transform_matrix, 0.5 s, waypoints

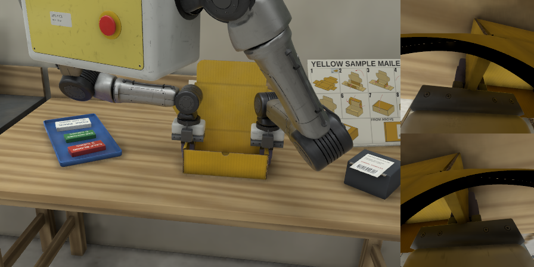R 433 -200 29, 0 -1 -100, 35 -94 1, 9. L 350 19 31, 0 0 -100, 35 -94 0, 11. Base. Camera -663 -528 608, 82 41 -41, 46 -89 2
right matrix: 0.935 0.353 0.003 0.433 0.353 -0.935 -0.007 -0.200 0.000 0.008 -1.000 0.029; gripper: 0.009
left matrix: 0.936 0.353 -0.002 0.350 0.353 -0.936 0.004 0.019 0.000 -0.005 -1.000 0.031; gripper: 0.011
base: 0.000 0.000 0.000

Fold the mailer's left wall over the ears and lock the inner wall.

right matrix: 0.935 0.353 0.003 0.431 0.353 -0.935 -0.008 -0.201 0.000 0.008 -1.000 0.029; gripper: 0.006
left matrix: 0.936 0.353 0.000 0.348 0.353 -0.936 0.001 0.019 0.000 -0.001 -1.000 0.029; gripper: 0.006
